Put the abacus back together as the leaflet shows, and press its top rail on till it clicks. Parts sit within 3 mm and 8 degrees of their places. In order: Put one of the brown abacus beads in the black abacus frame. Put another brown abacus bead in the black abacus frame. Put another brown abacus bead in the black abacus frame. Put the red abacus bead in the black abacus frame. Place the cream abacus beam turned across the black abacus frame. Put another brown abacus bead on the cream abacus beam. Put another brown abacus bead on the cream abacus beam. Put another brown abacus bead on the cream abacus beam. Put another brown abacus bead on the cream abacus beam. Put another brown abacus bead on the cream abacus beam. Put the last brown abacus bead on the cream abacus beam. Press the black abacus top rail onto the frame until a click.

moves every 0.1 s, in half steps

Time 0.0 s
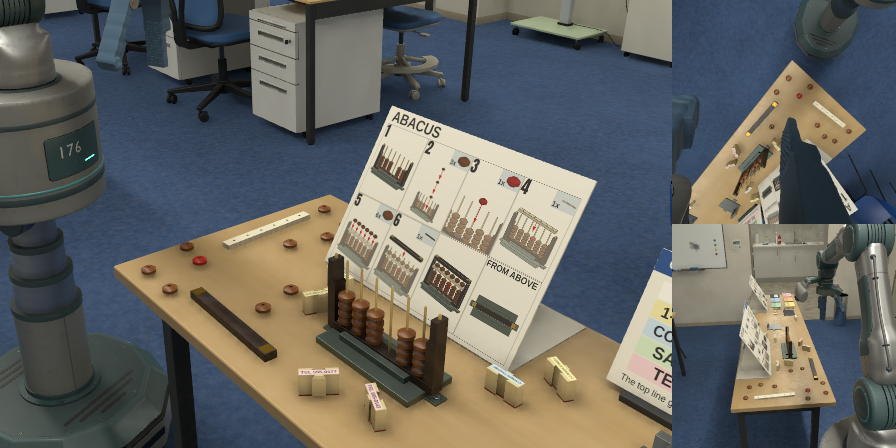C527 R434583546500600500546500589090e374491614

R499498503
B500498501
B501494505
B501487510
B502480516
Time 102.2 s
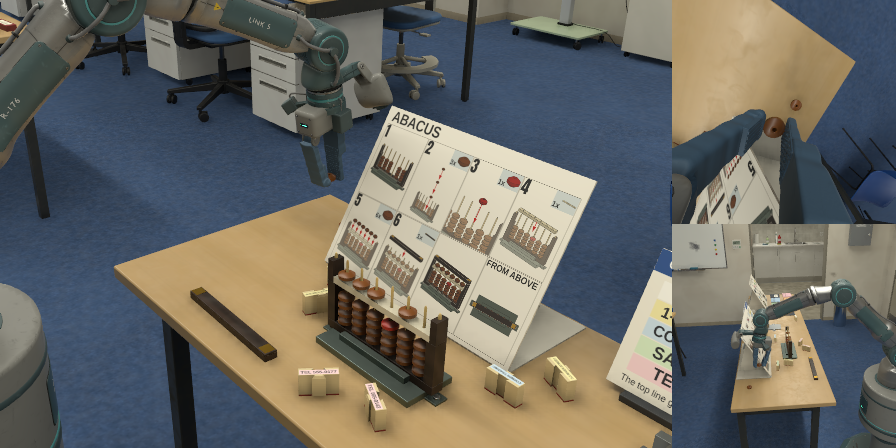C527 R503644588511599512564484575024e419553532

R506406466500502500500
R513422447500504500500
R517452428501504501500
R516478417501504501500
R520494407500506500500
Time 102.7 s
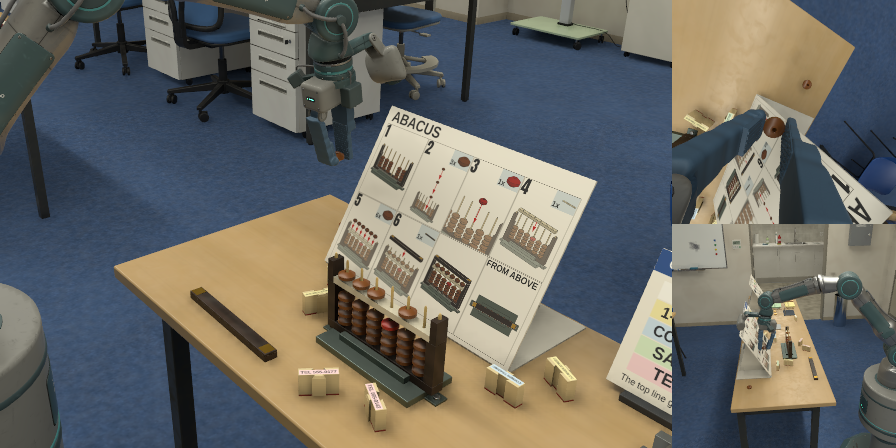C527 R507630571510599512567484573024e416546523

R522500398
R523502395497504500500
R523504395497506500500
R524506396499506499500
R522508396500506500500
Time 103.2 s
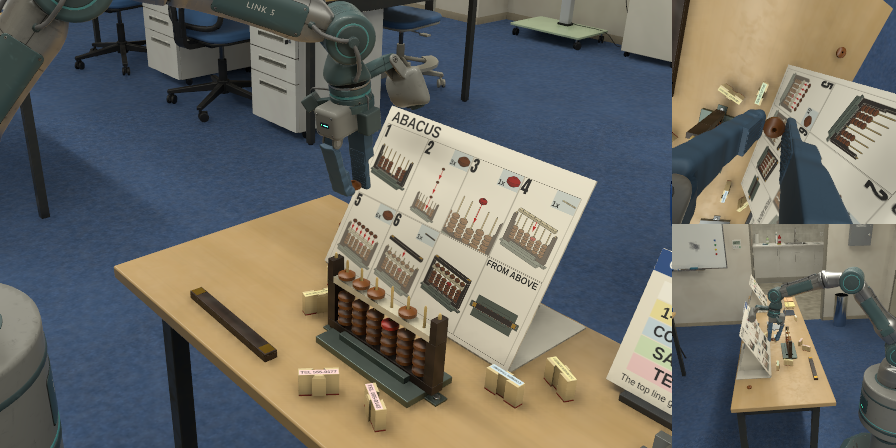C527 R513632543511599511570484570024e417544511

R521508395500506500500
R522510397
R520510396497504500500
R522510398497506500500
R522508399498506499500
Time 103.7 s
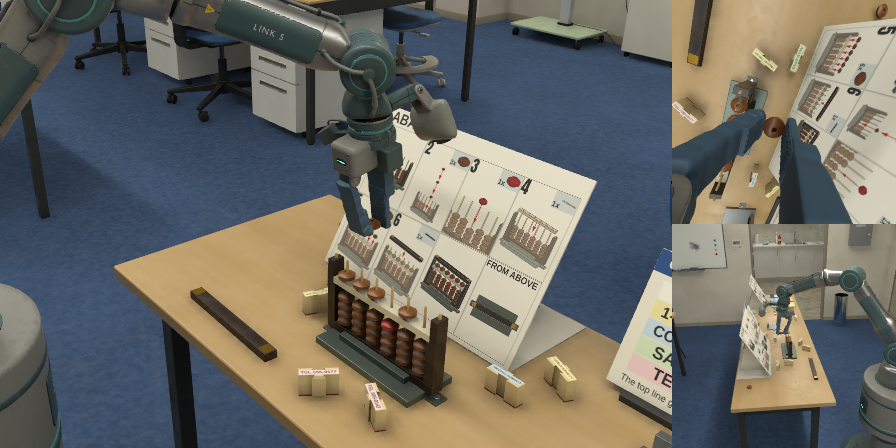C527 R520635515511599511573484566024e421545500

R521508398498506499500
R520510398498506499500
R520510404498506499500
R516506427
R509502454
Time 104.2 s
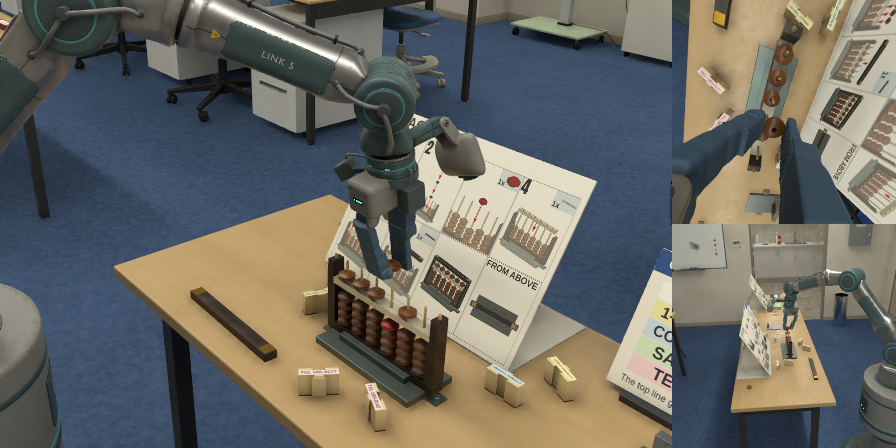C527 R525638491512599510576484563024e426548490

R503498480498502499500
R499496494
hold
R497498500
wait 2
R496496502
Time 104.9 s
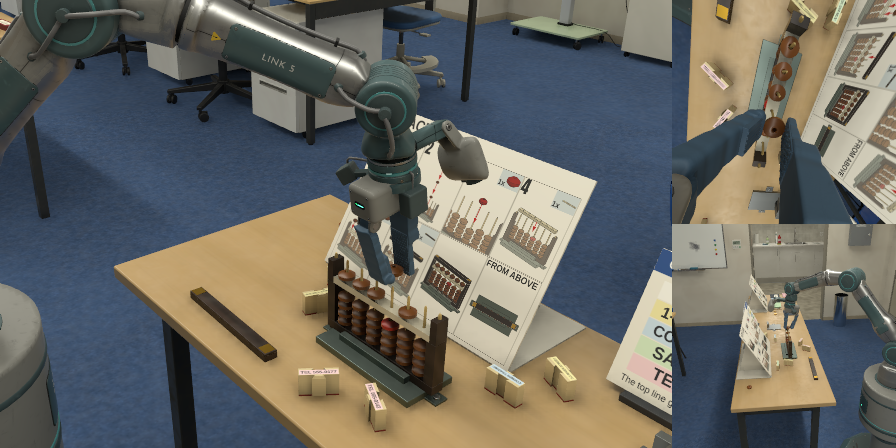C527 R526638489512599510576484563024e426549489

hold
hold
hold
R496508502
R496518502
R499522502
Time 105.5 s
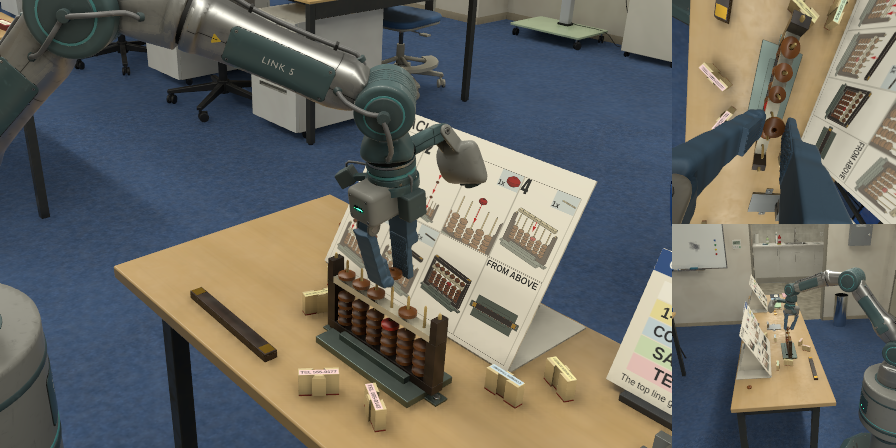C527 R525641489512599510576484563024e426549489

R497522500
R497528500
R497532500500500500500
R497532500
R497526500
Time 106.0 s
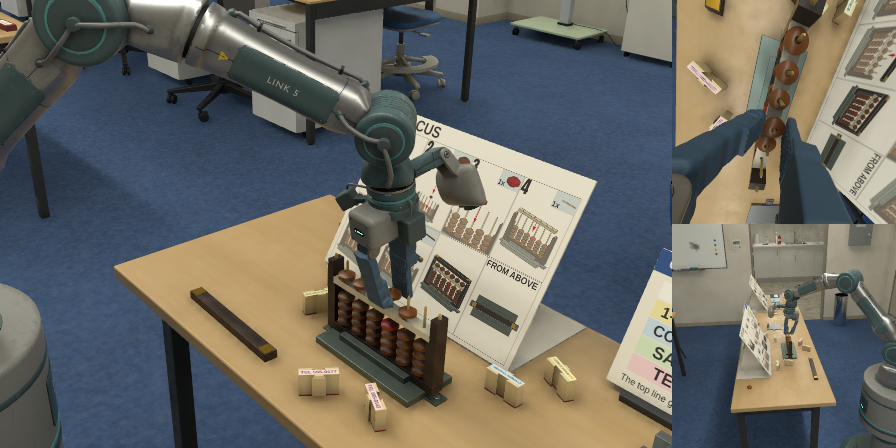C527 R526649489512599510576484563024e429551489

R497514500
hold
hold
hold
R497496500500500500510
hold
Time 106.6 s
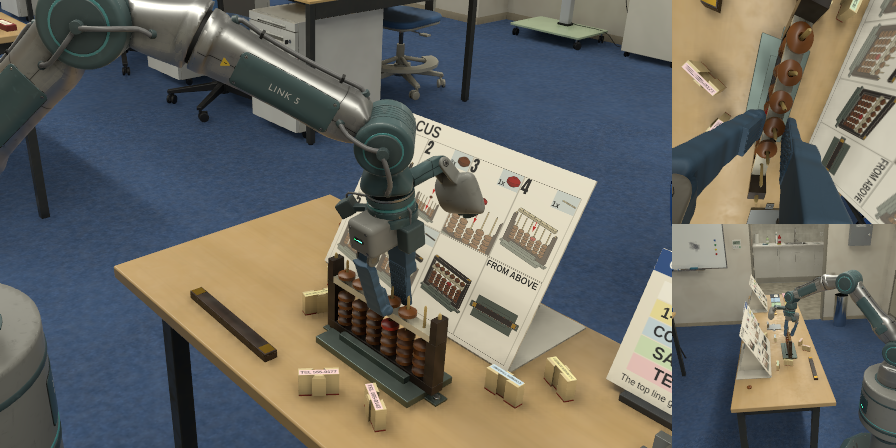C527 R526651489512599510576484563024e429552489

hold
hold
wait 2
R499488502
R500472503
R498448509
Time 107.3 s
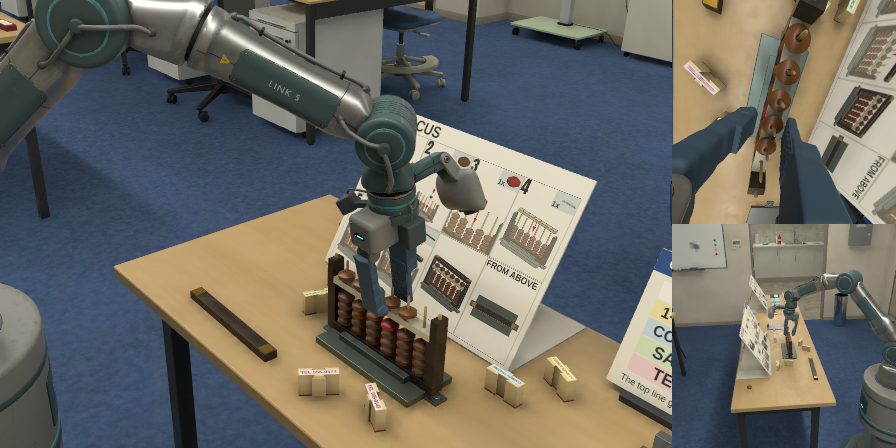C527 R526649489512599510576484563034e429551489

R494426518500502500500
R486426542500504500500
R479448574500506500500
R473472596500508500500
R472482604500508500500
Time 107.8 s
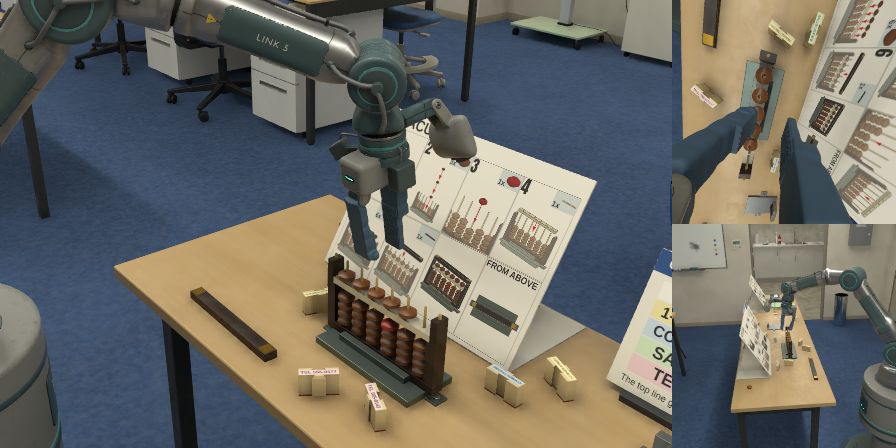C527 R522635504513599509579484559034e422545495

R472484604500510500500
R471486605500510500500
R471484604500508500500
R470484603502508501500
R471484603502510501500
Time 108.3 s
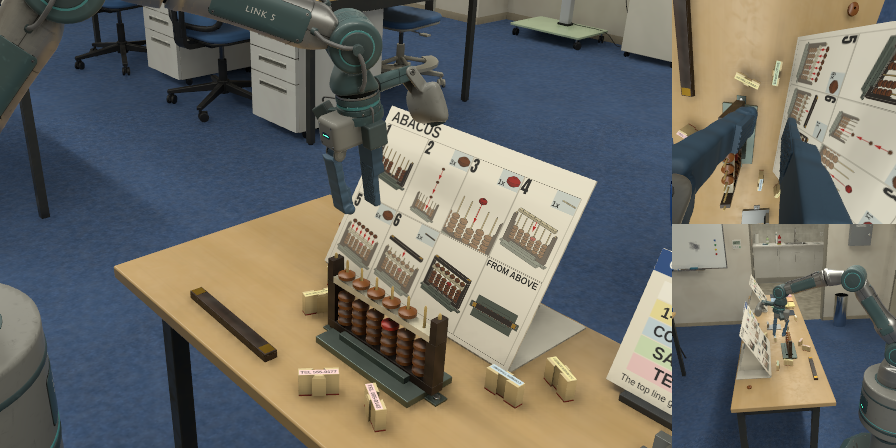C527 R515631532513599508584485552034e417542507

R471484603500510500500
R471484604500508500500
R471486604503508499500
R472486604503508499500
R473486602500508500500
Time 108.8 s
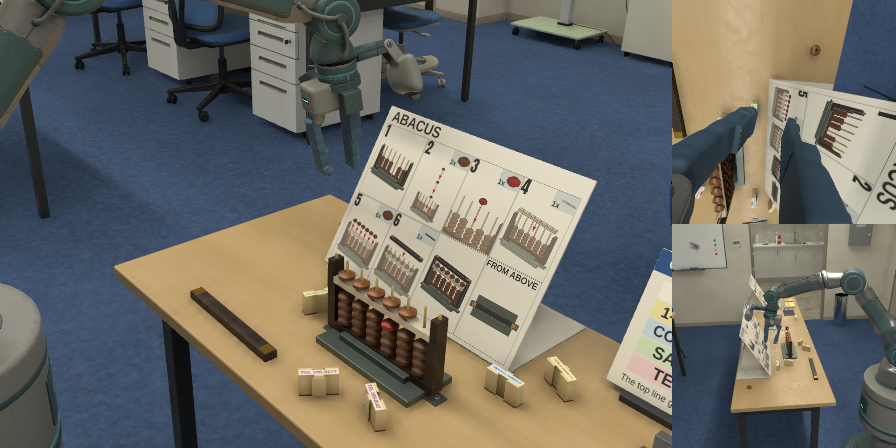C527 R508628560514599507588484544034e414543518

R480484605500508500500
R493484605502510501500
R505502597502510501500
R517534585502508501500
R520566569503506499500
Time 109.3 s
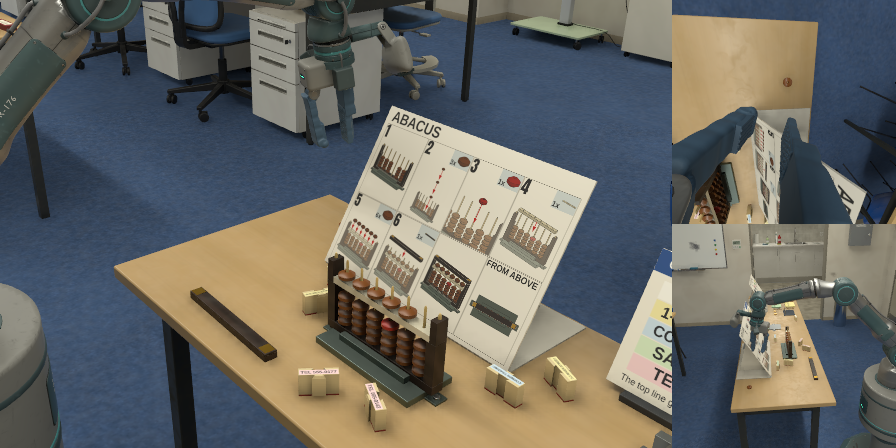C527 R508628587514599505592485536034e419553533

R519586551501504498500
R512596533501502498500
R509602524503502499500
R507602519
R505602516500502500500
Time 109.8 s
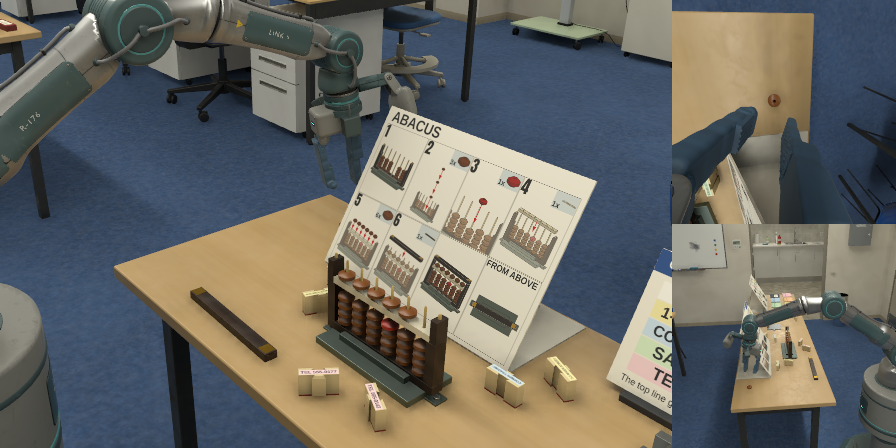C527 R512655597514599505593485534034e427567541

R504588514
R503562509
R501532504502500499500
hold
R499500498
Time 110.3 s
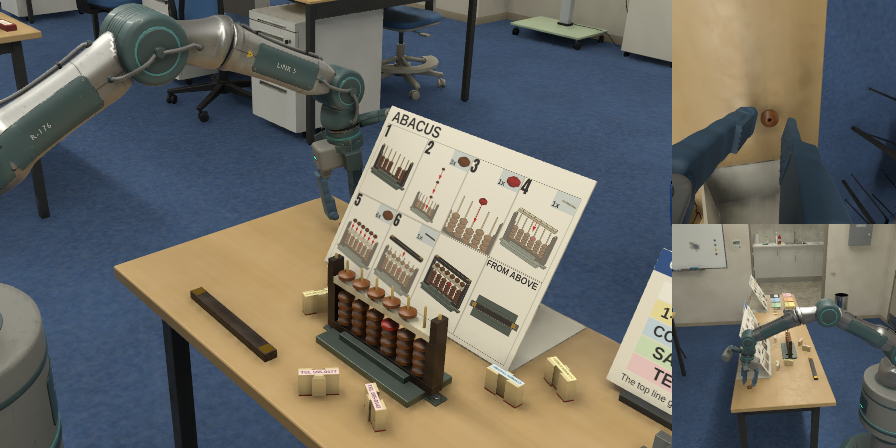C527 R513670600514599505593485533034e430574545

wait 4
R499496498
R499496496
hold
hold
hold
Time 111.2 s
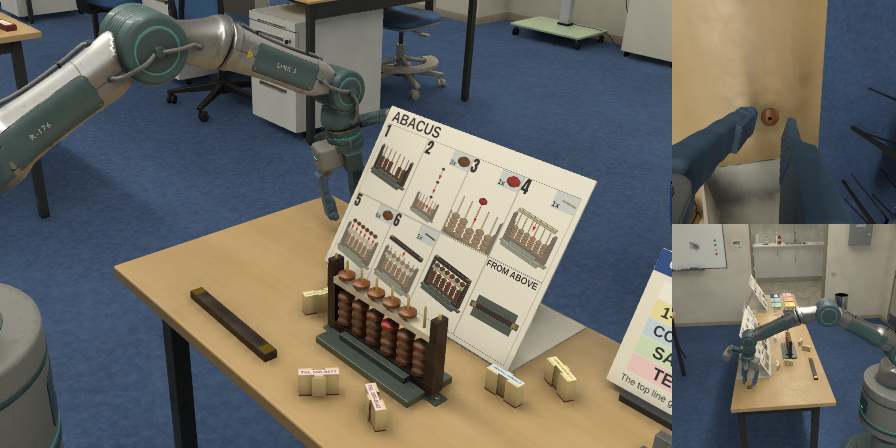C527 R513670600514599505593485533034e430574544

R498508499500500500496
R496518499
R497526497
R497528497
R497524497
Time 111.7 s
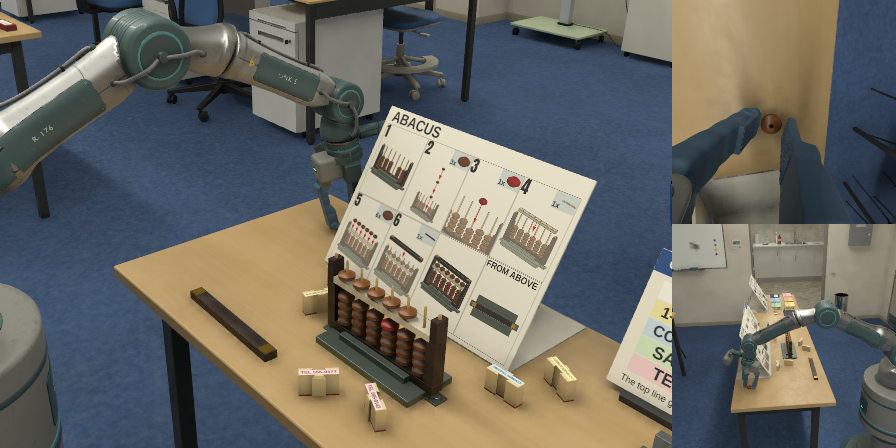C527 R513676600514599505593485533030e431576545

R496514499
R496504499
hold
R498502499500502500483
hold
R498502499501500498500
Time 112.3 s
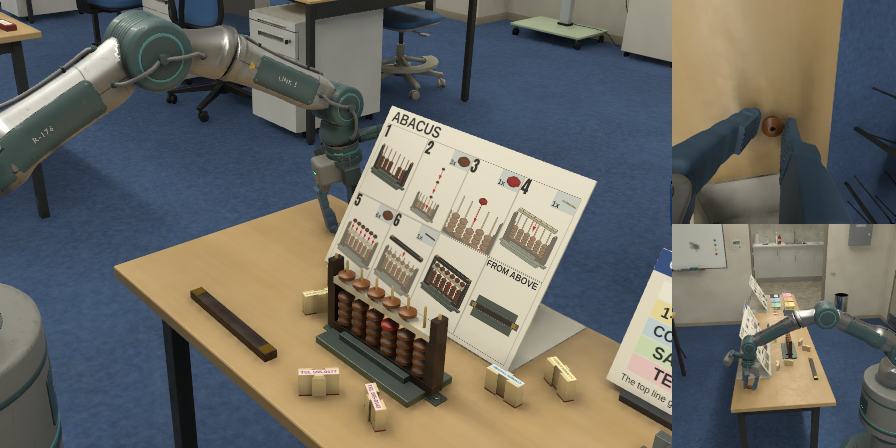C527 R512677600514599505593485532026e431577546

hold
hold
hold
R499490498
R499472498
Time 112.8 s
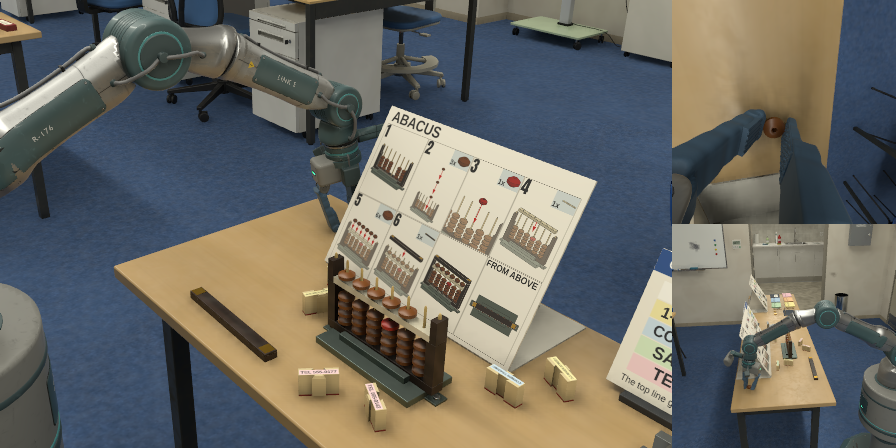C527 R512676599515599505593484533024e431576545

R497440495
R495410488
R495392482500498500500
R493388479499498502500
R494388477
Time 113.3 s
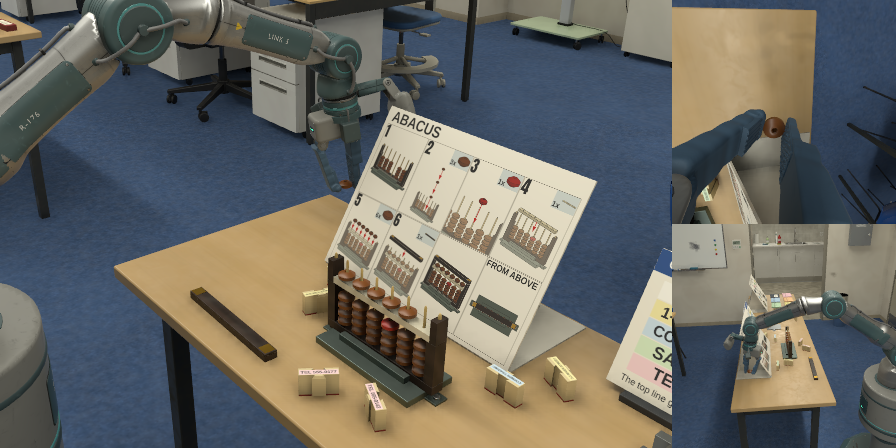C527 R511651596515599505593484534024e426565541

R495390475
R492392470500498500500
R490394466500496500500
R490408459500496500500
R489436455499496502500
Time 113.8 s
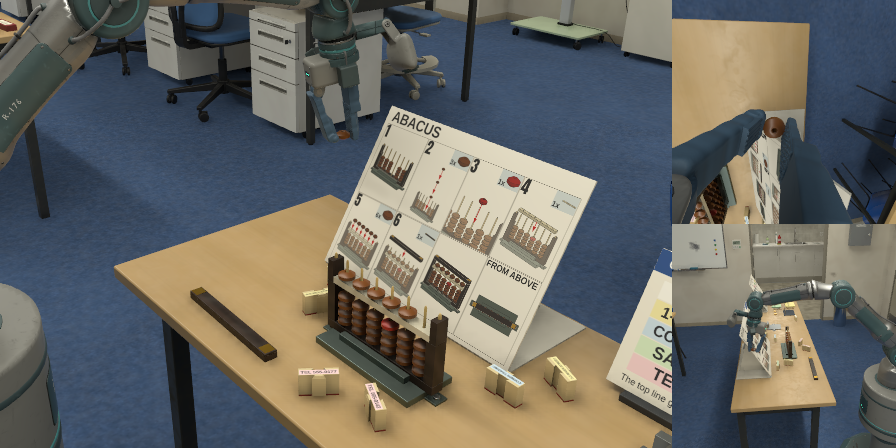C527 R509625587515599506592484536024e420554533

R486468439499494502500
R488494416500492500500
R496508397500492500500
R509512390500492500500
R522514393498492499500
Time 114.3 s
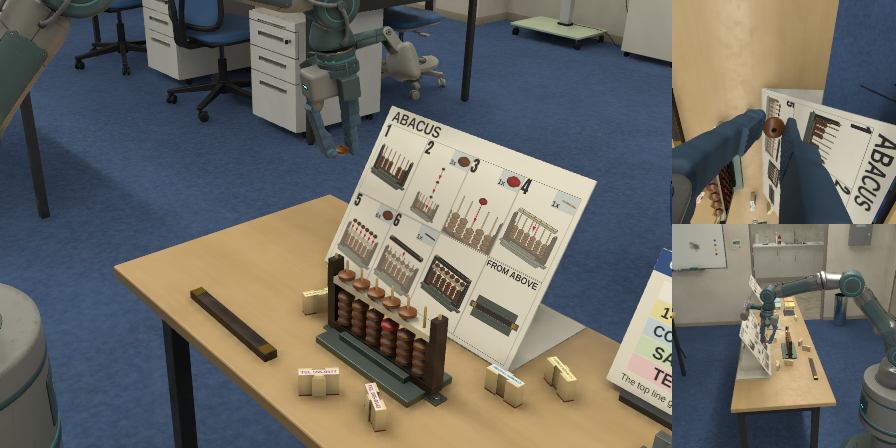C527 R509625563514599507589484543024e415544520

R528514395498494499500
R529514395497492501500
R531512394500492500500
R531514395500492500500
R530514395498492499500
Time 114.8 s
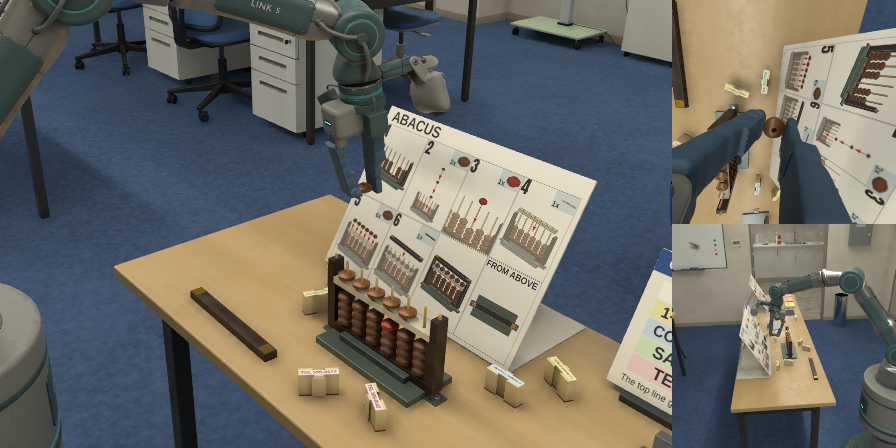C527 R518630534513599508586485549024e419544509

R531514397498492499500
R531512397500492500500
R529512395500492500500
R529512395498492499500
R530514397498492499500
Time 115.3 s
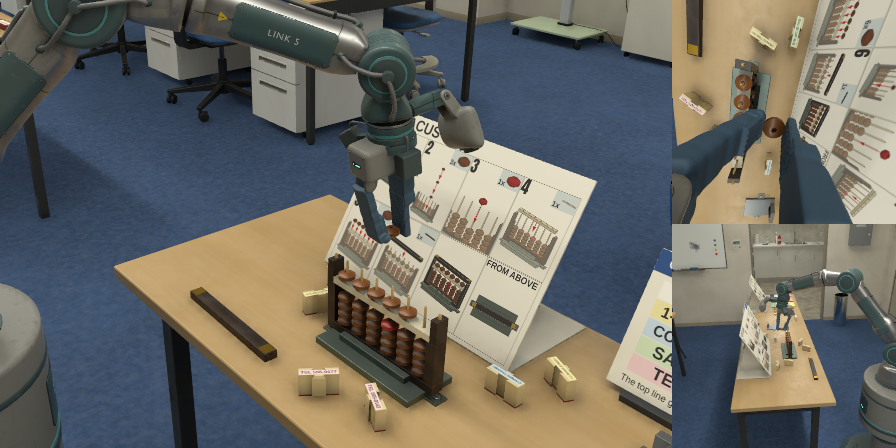C527 R527634506512599509581485556024e425548497

R531514399498492499500
R529514398498492499500
R529512397498492499500
R525510413498494499500
R516508438500496500500
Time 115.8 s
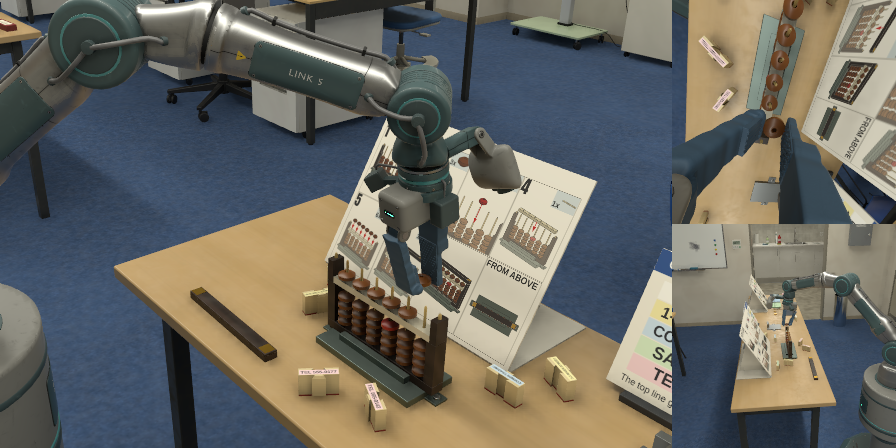C527 R535638480512599510577485562024e434556485

R507502466
R502498487500498497500
hold
hold
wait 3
R496496502
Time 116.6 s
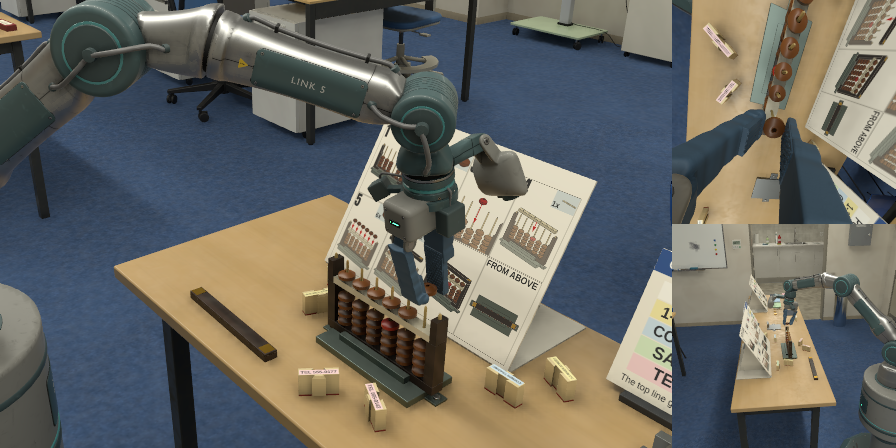C527 R536638477512599510576484563024e435558483

hold
hold
hold
R497508500498500503500
R499518502495500506500
R499524502
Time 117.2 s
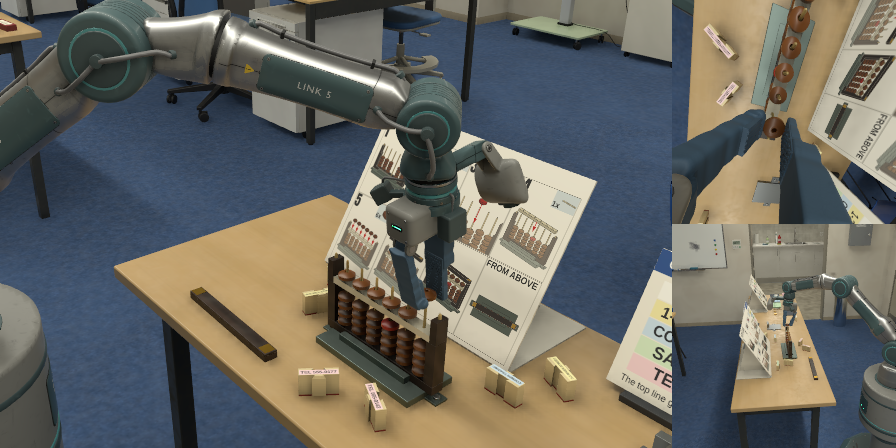C527 R536642477509599508577488563024e436560483

R497522500497500500500
R494526501
R496530502
R499532502
R497528500
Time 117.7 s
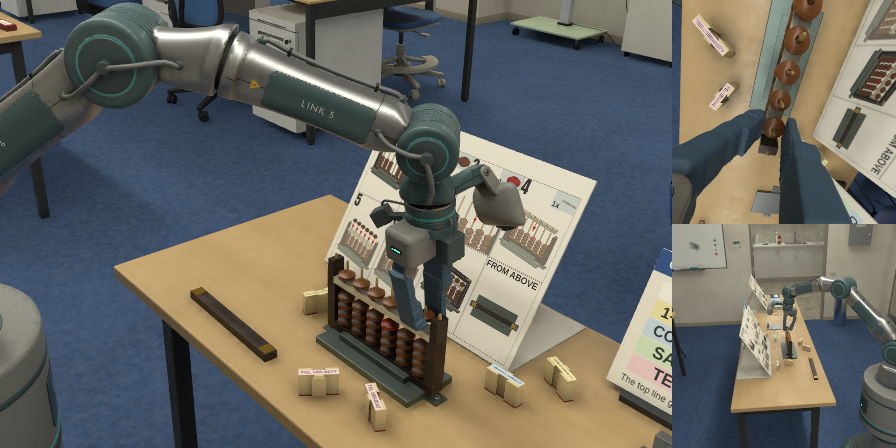C527 R536650477509599507577488563024e438562484

R497514500
hold
hold
hold
R497498500500500500510
hold
